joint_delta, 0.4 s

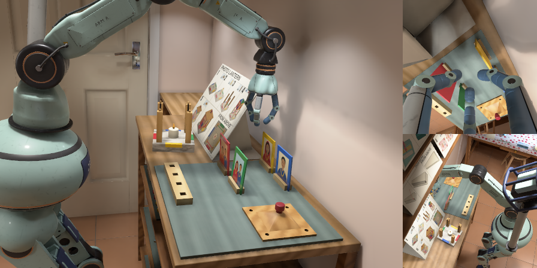R joints 3 42 69 0 63 62, 606 -33 175, -1 0 -100, 42 -91 0, 31, tips 0 -24 147, 20 12 146, -20 11 147. Torso joints 290. Base. Camera 127 -1054 533, 26 90 -35, 97 -25 6

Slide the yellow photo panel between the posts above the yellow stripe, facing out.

R510576401503521437501i501501500m500500500
